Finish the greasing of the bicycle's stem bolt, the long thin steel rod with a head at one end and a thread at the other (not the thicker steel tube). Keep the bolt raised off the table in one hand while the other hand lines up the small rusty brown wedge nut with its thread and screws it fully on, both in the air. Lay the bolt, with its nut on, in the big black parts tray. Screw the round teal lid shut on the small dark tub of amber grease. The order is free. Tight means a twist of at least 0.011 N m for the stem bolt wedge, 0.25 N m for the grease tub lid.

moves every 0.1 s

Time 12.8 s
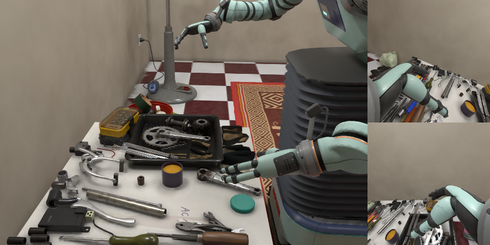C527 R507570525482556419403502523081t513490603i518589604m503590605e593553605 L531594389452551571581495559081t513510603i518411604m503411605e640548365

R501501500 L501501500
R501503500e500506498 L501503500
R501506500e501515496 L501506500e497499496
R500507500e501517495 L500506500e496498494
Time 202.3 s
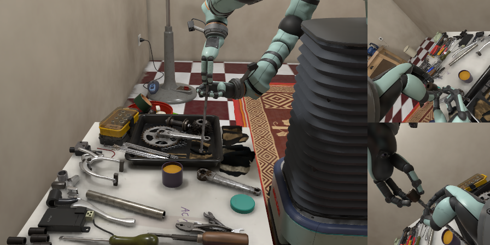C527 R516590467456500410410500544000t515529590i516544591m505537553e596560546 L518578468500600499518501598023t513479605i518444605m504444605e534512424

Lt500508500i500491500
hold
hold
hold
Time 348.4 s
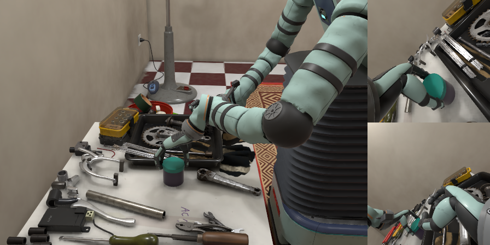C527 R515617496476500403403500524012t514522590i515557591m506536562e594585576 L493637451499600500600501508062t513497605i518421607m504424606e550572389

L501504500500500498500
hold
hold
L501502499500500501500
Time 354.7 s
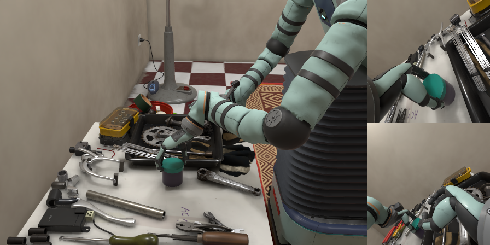C527 R515617496476500403403500524012t514522590i515557591m506536562e594585576 L493637451497600498592503539062t513497605i518421607m503425605e554578398

L501500500500491501500
L500500500500493500500
hold
L500500500500500499500
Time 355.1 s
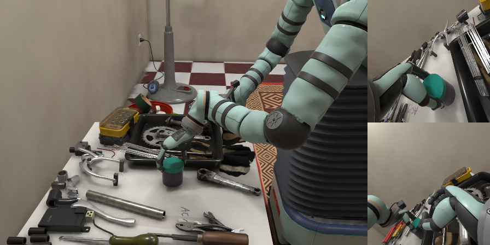C527 R515617496476500403403500524012t514522590i515557591m506536562e594585576 L493637451497600498588504547062t513497605i518421607m503425605e555580401

L499500500501500498500t499486500i499501500m502507500
L499501500501500497500
L500502500
L501503500501500499500
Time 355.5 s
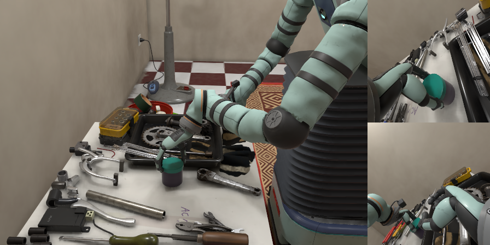C527 R515617496476500403403500524012t514522590i515557591m506536562e594585576 L492637451500600499588501547062t512497605i517421607m504424606e554580401

L501503499501500499500
L501504499
hold
L501503500
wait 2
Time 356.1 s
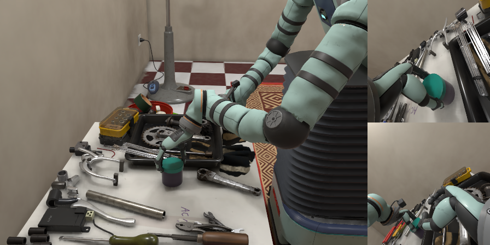C527 R515617496476500403403500524012t514522590i515557591m506536562e594585576 L492637451500600500588500547062t512497605i517421607m504424606e554580401

L501501500499500502500t501486500m500507499
L502499500499499504500
L502499500499495503500
L501500500500491501500
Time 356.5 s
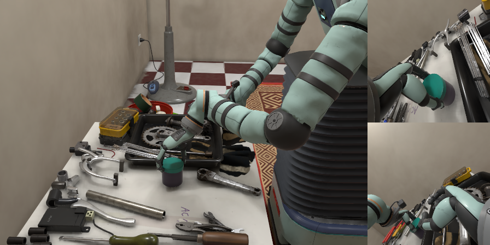C527 R515617496476500403403500524012t514522590i515557591m506536562e594585576 L493637451497600498586504550062t512497605i517421607m503424606e555581402

L500500500500493500500
hold
L499500500500500499500
L499500499501500498500
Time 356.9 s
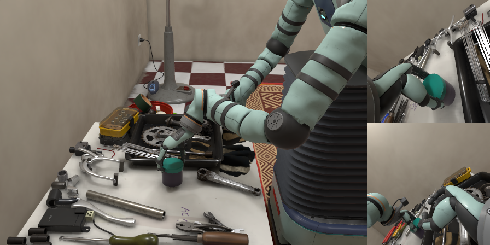C527 R515617496476500403403500524012t514522590i515557591m506536562e594585576 L492637451498600498583503555062t512497605i517421607m503424606e556582404

L500501499501500498500
L501502500501500498500
L501503500
hold
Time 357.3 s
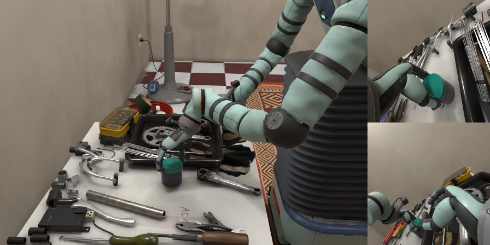C527 R515617496476500403403500524012t514522590i515557591m506536562e594585576 L492637451500600499583500556062t513497605i517420607m503424605e555581404

L501503500500500499500
hold
hold
L501501500500500502500
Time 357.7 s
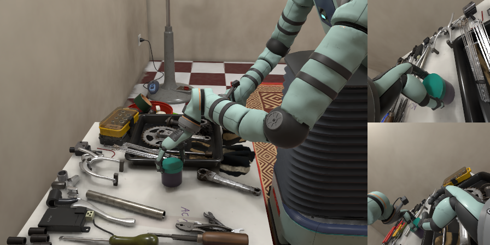C527 R515617496476500403403500524012t514522590i515557591m506536562e594585576 L492637451501600499583500556062t513497605i517420607m503424605e555581404

L502499501499499504500e500500499
L502499500499495503500
L501500500499491502500
L500500500500493501500
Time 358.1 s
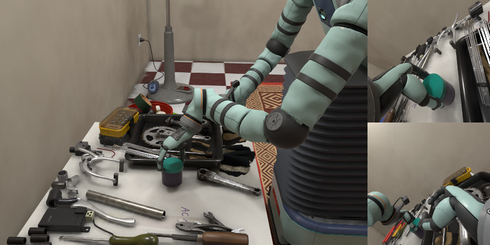C527 R515617496476500403403500524012t514522590i515557591m506536562e594585576 L493637451497600498579504561062t513497605i517420607m503424605e556583406

L499500500
L499500499500500499500
L500500499501500498500
L500501500501500497500
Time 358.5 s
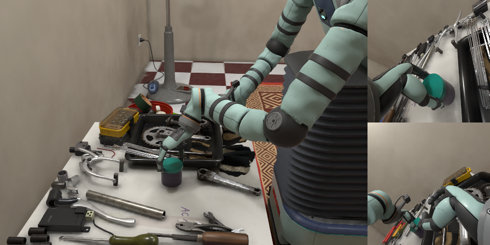C527 R515617496476500403403500524012t514522590i515557591m506536562e594585576 L492637451498600499577502563062t513497605i517420607m503424605e556583407

L500501500501500498500
L500502500501500499500
L501503499
L501503499500500499500
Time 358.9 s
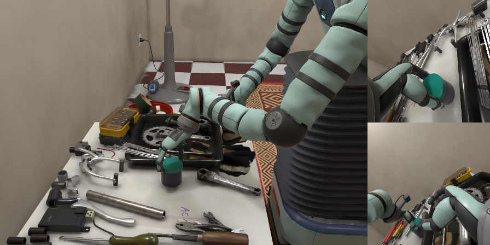C527 R515617496476500403403500524012t514522590i515557591m506536562e594585576 L492637451500600500578500563062t513497605i517420607m503424605e556582407

hold
hold
L501501500499500502500
L502499500498499504500
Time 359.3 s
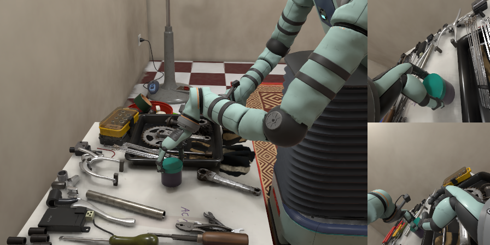C527 R515617496476500403403500524012t514522590i515557591m506536562e594585576 L492637451500600499578501563062t513497605i517420607m503424605e556583407

L502499500499495504500
L501500500500491502500
L500500500500493500500
L499500500
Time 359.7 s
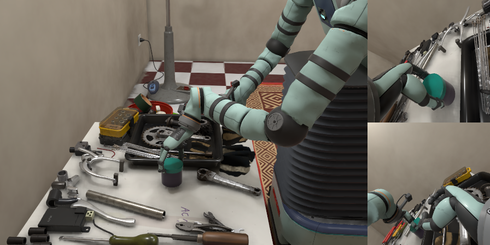C527 R515617496476500403403500524012t514522590i515557591m506536562e594585576 L492637451497600498571504570062t513497605i517420607m503424605e557584410

L499500500501500499500
L500500500501500498500
L500501500501500498500
L500501500501500498500
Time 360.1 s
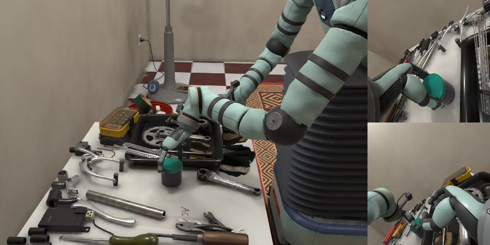C527 R515617496476500403403500524012t514522590i515557591m506536562e594585576 L492637451499600499571501570062t513497605i517420607m503424605e557584411

L500502499
L501503499501500499500
L501503500
Lt499486500i500502500e496497499
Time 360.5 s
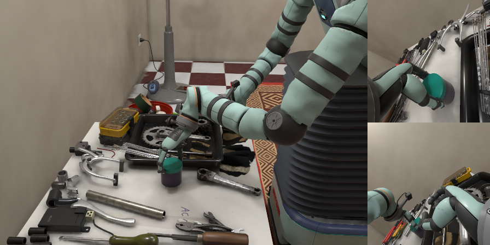C527 R515617496476500403403500524012t514522590i515557591m506536562e594585576 L492637451501600500571499570062t513497605i517420607m503424605e557584410

hold
hold
L501501499t499487500
L501499499t499488500i500501500m501507500
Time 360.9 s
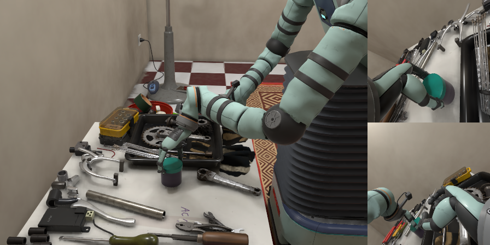C527 R515617496476500403403500524012t514522590i515557591m506536562e594585576 L492637451501600500571499570062t512497605i517420607m503424605e556583410

L500499499
L500499500t499490500i501500500
L500499500m500506500
Lt500490500i500499500
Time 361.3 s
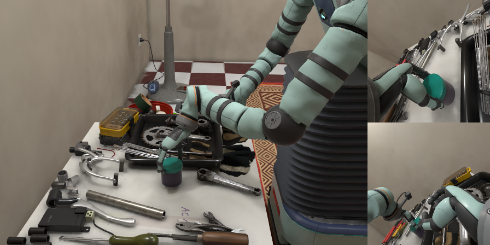C527 R515617496476500403403500524012t514522590i515557591m506536562e594585576 L492636451501600500571499570063t512497605i518420607m504424606e556583410

hold
hold
Lt501492500i499501500
hold
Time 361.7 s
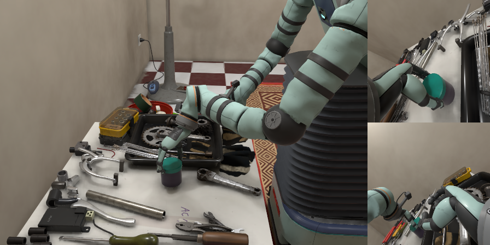C527 R515617496476500403403500524012t514522590i515557591m506536562e594585576 L492636451501600500571499570063t513496605i518419607m503423606e556583410

Lt501484500i499506501m501510499
Lt501473497i499513501m501514498
Lt501472496i500514501
L501501500t500472496m500516498
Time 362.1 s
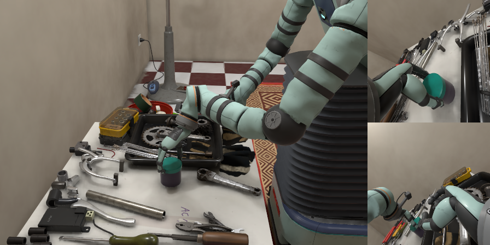C527 R515617496476500403403500524012t514522590i515557591m506536562e594585576 L492636451501600500571499570060t513495605i518422607m504423606e556583410

Lt500472496
L501502500i499513501
L501503500
L501504500
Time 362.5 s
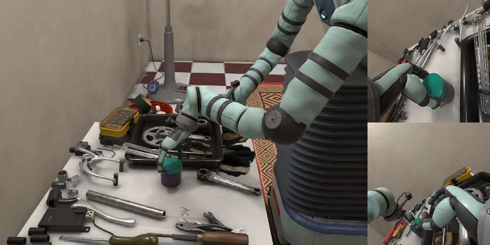C527 R515617496476500403403500524012t514522590i515557591m506536562e594585576 L492637451501600500571499570060t513495605i518422607m503423606e556583410

L501505499
L501506499
L501507499500500499500
L501508500
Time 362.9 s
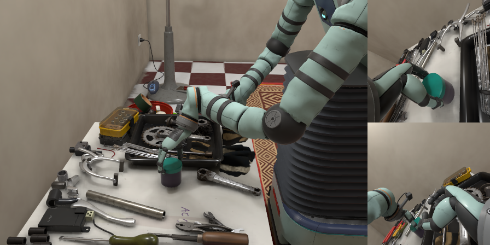C527 R515617496476500403403500524012t514522590i515557591m506536562e594585576 L492637451501600499571500570060t513495605i517422607m503424606e556583410

L501509500
L502510499
L502510499501500498500t502471496i500515501m501513498
hold
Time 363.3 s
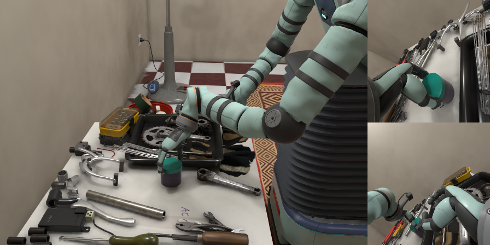C527 R515617496476500403403500524012t514522590i515557591m506536562e594585575 L492637451501600499571500570060t513495605i518422607m503424605e556583411

hold
L501506499501500499500
L501504499501500500500
L501503499501501500500
L500502499501502499500
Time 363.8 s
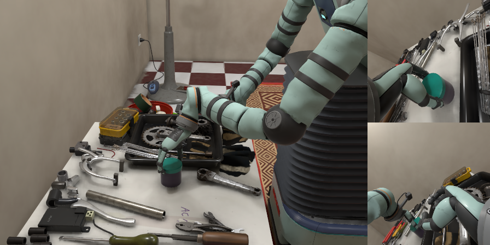C527 R515617496476500403403500524012t514522590i515557591m506536562e594585576 L492637451501600500572500570060t513495605i518422607m503424605e556583410

L500502499501505499500
L500503499501508500500
L501503499500510500500
L501503500500511499500
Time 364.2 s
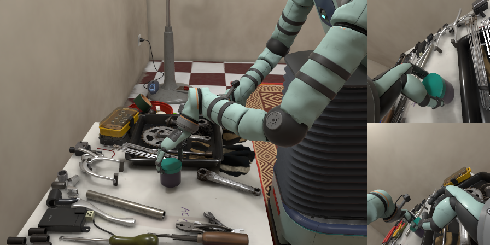C527 R515617496476500403403500524012t514522590i515557591m506536562e594585576 L492637451501600500579499562060t514495605i518422607m503424605e556582406

L501503500501512499500
L501503500501512500500e494492486
L501503499500511500500
L501503499500509499500
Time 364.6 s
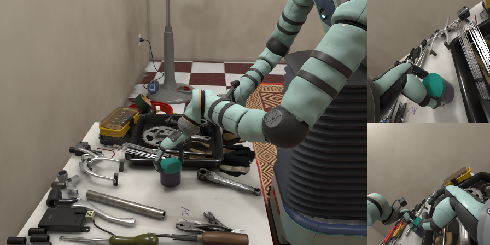C527 R515617496476500403403500524012t514522590i515557591m506536562e594585576 L492637451501600500588499548060t514495605i518422607m503424605e554579401

L501503500501507499500
hold
L501503500500502500500t499471496
hold
